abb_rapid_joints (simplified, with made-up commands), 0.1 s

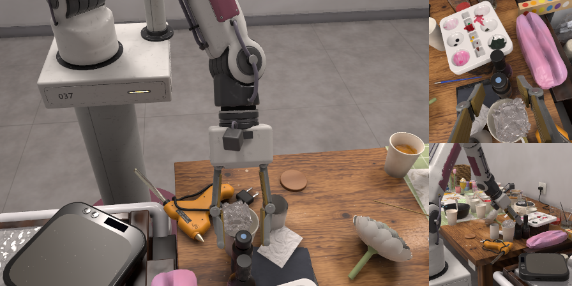R joints -39 40 105 -80 24 -67, 585 311 112, 61 -2 -79, -3 -100 0, 60. Camera 952 226 677, -72 7 -69, 10 100 0
MoveAbsJ [-38.6,39.8,105.1,-79.9,23.8,-66.8], v10, fine, tool0;
g_MoveTo 60.0;

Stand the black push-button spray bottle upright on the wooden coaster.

MoveAbsJ [-37.7,43.0,103.5,-84.8,23.0,-62.3], v200, fine, tool0;
